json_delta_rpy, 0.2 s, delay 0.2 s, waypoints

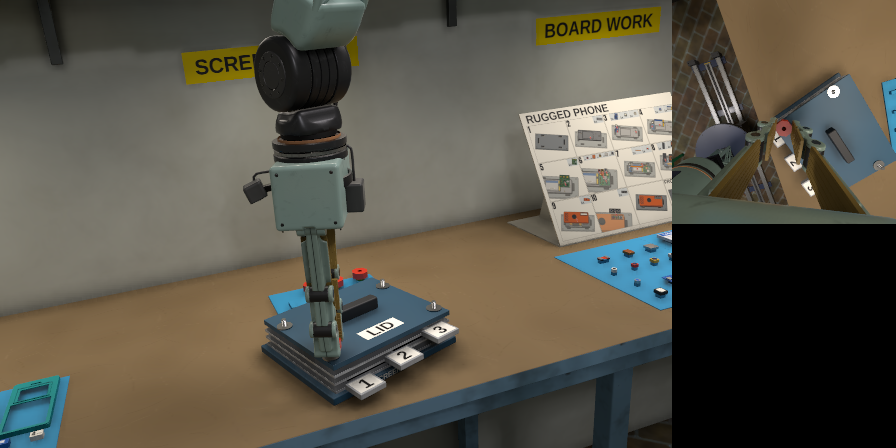R 254 -569 896, 1 0 -100, -43 -90 0, 29. Base. Camera 442 106 1277, -29 -91 -31, -94 33 -9

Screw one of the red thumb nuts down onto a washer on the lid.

{"arm": {"position": {"x": -2.5, "y": -1.1, "z": 0.1}, "rotation": {"roll": -0.2, "pitch": 0.2, "yaw": -22.0}, "grip": 0.15}}
